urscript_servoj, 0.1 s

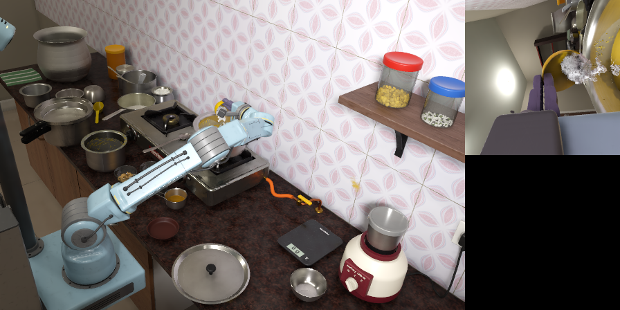R joints 23 59 48 65 33 83 -43, 705 174 336, 0 100 3, -1 3 -100, 3. Torso joints 519. Base. Camera -242 -935 1061, 56 62 -55, 77 -64 6
servoj([0.4019, 1.0224, 0.8378, 1.1414, 0.5781, 1.4421, -0.7438])
rq_move(244)
set_torso([0.519])
set_base([0.000, 0.000, 0.0000])

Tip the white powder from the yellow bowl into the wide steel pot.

servoj([0.4438, 1.0778, 0.9145, 1.1618, 0.6510, 1.4714, -0.8231])
rq_move(254)
